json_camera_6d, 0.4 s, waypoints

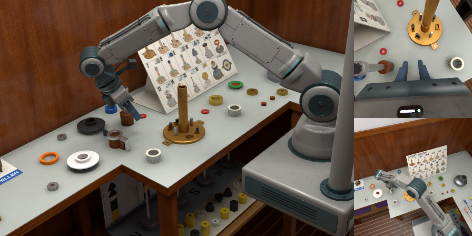R -129 -13 1519, 48 65 59, 43 42 -80, 26. Base. Camera 806, -4 -87 -49
{"arm": {"position": [-0.129, -0.013, 1.519], "rotation": [0.764, -0.641, 0.075, 0.428, 0.416, -0.803], "gripper": 0.026}, "base": [0.000, 0.000, 0.000]}

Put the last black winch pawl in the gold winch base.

{"arm": {"position": [-0.201, -0.013, 1.526], "rotation": [0.520, -0.780, 0.347, 0.780, 0.269, -0.565], "gripper": 0.026}, "base": [0.000, 0.000, 0.000]}
